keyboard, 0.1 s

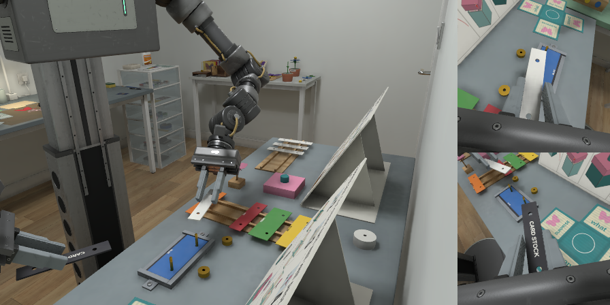R -286 344 446, 68 62 39, 50 0 -87, 27. L -61 382 696, -23 62 -75, -95 0 30, 27. Base. Camera 487, -1 37 93, 100 3 0

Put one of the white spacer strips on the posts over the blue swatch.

R> x5 L> a10 f3 s20 e3 x6
